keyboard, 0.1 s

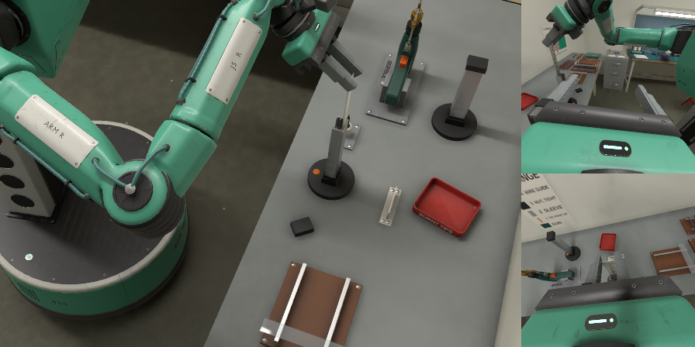R 157 841 759, 72 63 -29, -37 0 -93, 24. L 27 870 1023, -31 7 -95, -94 10 31, 110. Camera 1157, 1 83 56, 100 -1 0

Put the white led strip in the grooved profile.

R> f12 x6
